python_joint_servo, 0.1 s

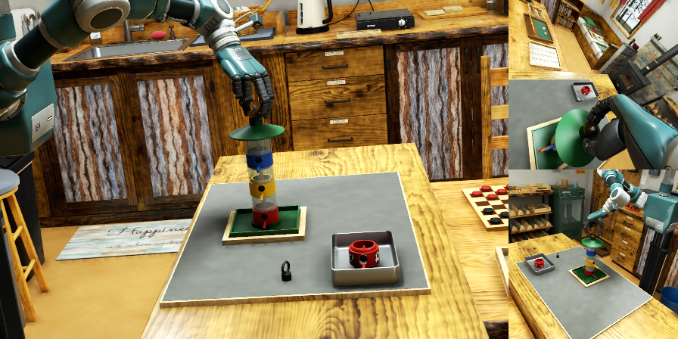R joints 123 13 -118 89 -90 89 -63, 582 -19 272, 0 0 -100, 67 -74 0, 33, tips 14 22 124, 24 69 125, 6 71 125, -10 40 59, -22 39 53. Torso joints 729. Base. Camera 790 -1610 644, -13 95 -30, 99 11 -10
arm.servo_j([2.155, 0.219, -2.056, 1.560, -1.565, 1.562, -1.103])
arm.gripper.move(0.033)
arm.move_thumb(0.014, 0.022, 0.124)
arm.move_index(0.024, 0.069, 0.125)
arm.move_middle(0.006, 0.071, 0.125)
arm.move_ring(-0.010, 0.040, 0.059)
arm.move_little(-0.022, 0.039, 0.053)
torso.move(0.729)
base.move(0.000, 0.000, 0.000)

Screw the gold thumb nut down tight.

arm.servo_j([2.166, 0.387, -2.030, 1.734, -1.715, 1.297, -1.498])
arm.move_index(0.024, 0.071, 0.125)
arm.move_middle(0.006, 0.070, 0.125)
arm.move_ring(-0.010, 0.041, 0.064)
arm.move_little(-0.022, 0.039, 0.056)
